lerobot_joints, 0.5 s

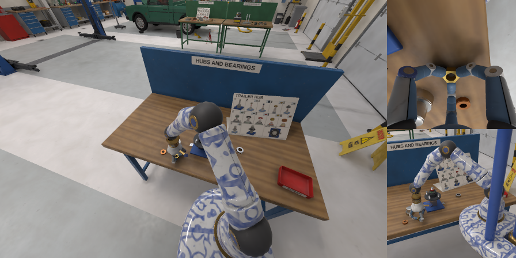R joints -28 47 13 99 -17 35 -64, 440 295 2, 0 0 -100, -42 91 0, 22, tips 0 -20 132, 17 8 131, -16 9 132. Torso joints 577. Base. Camera 18 156 759, 67 4 -75, 6 -100 0
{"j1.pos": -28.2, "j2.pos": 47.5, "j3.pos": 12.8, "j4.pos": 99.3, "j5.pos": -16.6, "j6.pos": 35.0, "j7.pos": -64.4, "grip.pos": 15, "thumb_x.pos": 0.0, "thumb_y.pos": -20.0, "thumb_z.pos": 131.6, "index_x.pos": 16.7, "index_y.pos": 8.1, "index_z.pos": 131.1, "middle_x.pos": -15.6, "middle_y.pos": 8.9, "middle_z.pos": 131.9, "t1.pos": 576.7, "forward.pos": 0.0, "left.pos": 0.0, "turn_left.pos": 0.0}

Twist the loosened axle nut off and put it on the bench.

{"j1.pos": -27.8, "j2.pos": 46.8, "j3.pos": 13.2, "j4.pos": 99.6, "j5.pos": -16.8, "j6.pos": 35.5, "j7.pos": -65.4, "grip.pos": 22, "thumb_x.pos": 0.0, "thumb_y.pos": -26.6, "thumb_z.pos": 131.7, "index_x.pos": 22.0, "index_y.pos": 10.9, "index_z.pos": 131.4, "middle_x.pos": -21.3, "middle_y.pos": 11.6, "middle_z.pos": 132.4, "t1.pos": 576.6, "forward.pos": 0.1, "left.pos": 0.2, "turn_left.pos": 0.0}
